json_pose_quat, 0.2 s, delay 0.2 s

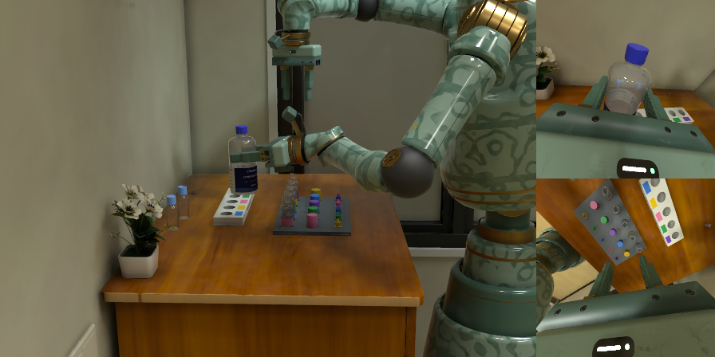R 503 -43 301, 0 0 -100, 98 -19 0, 46. L 587 158 193, 99 -8 -14, -8 -100 1, 59. Base. Camera 143 1578 520, 25 -93 -25, -97 -26 -2
{"right": {"position": [0.503, -0.043, 0.301], "rotation": [0.001, -0.770, -0.638, -0.001], "gripper": 0.046}, "left": {"position": [0.587, 0.158, 0.193], "rotation": [0.029, 0.753, -0.029, 0.656], "gripper": 0.059}, "base": [0.000, 0.000, 0.000]}

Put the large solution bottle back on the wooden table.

{"left": {"position": [0.624, 0.226, 0.183], "rotation": [-0.047, 0.752, 0.058, 0.655], "gripper": 0.053}}
